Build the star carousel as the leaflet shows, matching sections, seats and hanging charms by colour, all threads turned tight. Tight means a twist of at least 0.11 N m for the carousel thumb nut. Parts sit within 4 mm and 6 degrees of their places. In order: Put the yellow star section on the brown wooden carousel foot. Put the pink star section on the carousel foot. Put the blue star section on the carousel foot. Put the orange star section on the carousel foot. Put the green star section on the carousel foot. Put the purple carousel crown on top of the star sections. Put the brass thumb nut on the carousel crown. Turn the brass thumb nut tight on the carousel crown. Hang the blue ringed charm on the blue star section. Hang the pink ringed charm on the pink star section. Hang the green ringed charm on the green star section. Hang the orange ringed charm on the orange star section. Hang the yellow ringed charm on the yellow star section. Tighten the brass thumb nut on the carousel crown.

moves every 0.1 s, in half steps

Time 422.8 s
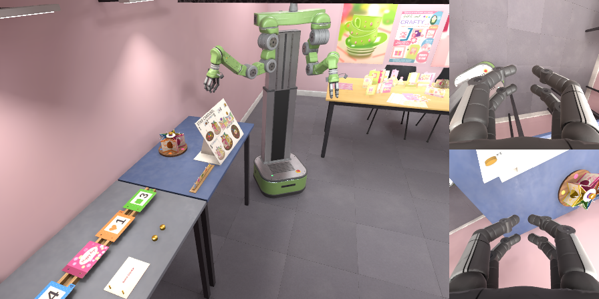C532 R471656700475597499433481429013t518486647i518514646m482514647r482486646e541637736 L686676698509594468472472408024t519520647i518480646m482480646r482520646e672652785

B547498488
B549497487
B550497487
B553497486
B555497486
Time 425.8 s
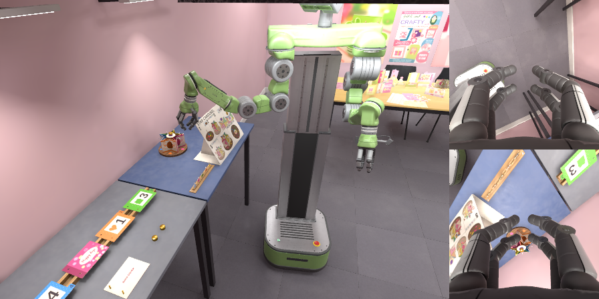C532 R444656563476597508412482457013t518486647i518514646m482514647r482486646e522637573 L645676484497594467441472424024t519520647i518480646m482480646r482520646e663652572

B566496482
B564497483
B563497484
B562497484
B561496484
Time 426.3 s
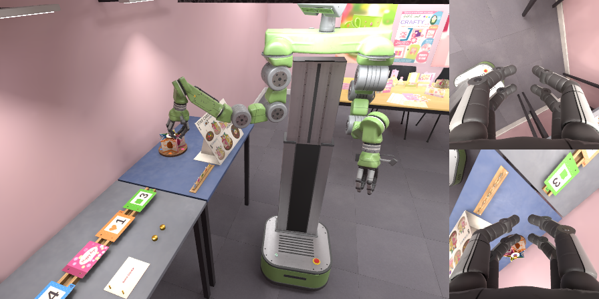C532 R435656542477597509409481463013t518486647i518514646m482514647r482486646e514637546 L630676451495594468436472428024t519520647i518480646m482480646r482520646e654652537

B559497484
B558497484
B556497485
B554497486
B552497486
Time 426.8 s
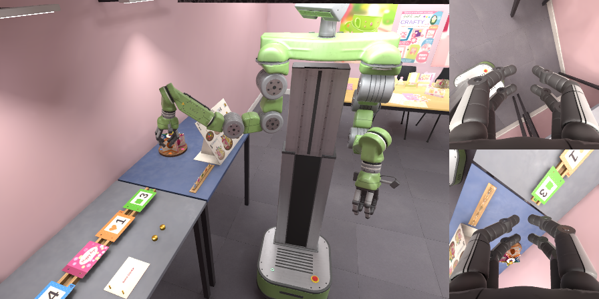C532 R425656523477597510407482468013t518486647i518514646m482514647r482486646e504637523 L615676421493594468432472432024t519520647i518480646m482480646r482520646e644652506

B551497486
B549497487
B546498488
B544498488
B542498489
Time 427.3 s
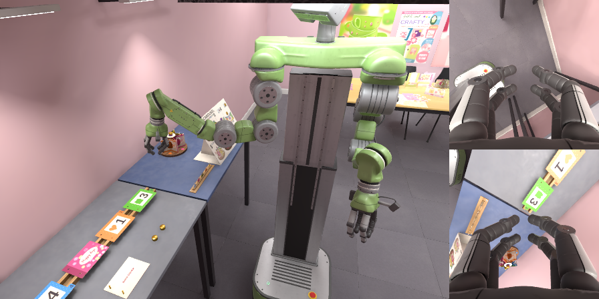C532 R417656508478597512406482472013t518486647i518514646m482514647r482486646e496637504 L602676397492594468429472435024t519520647i518480646m482480646r482520646e634652481

B540498490
B537498490
B535498490
B533498491
B530499493
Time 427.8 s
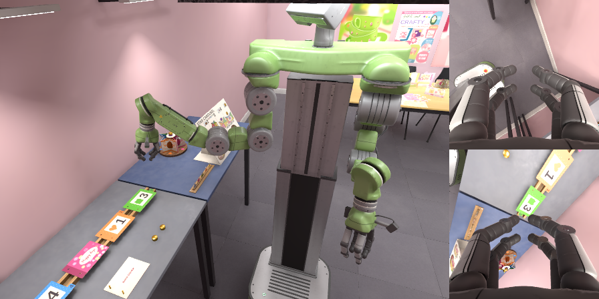C532 R410656497478597512405482475013t518486647i518514646m482514647r482486646e488637490 L591676380490594469427472438024t519520647i518480646m482480646r482520646e626652462

B527499493
B525499493
B522499494
B519499495
B516499496
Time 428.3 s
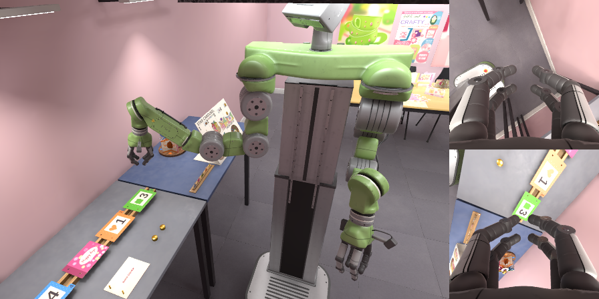C532 R405656489478597513404482478013t518486647i518514646m482514647r482486646e483637481 L583676368490594469426472439024t519520647i518480646m482480646r482520646e620652449

B514499496
B512500497
B509500498
B506500499
hold
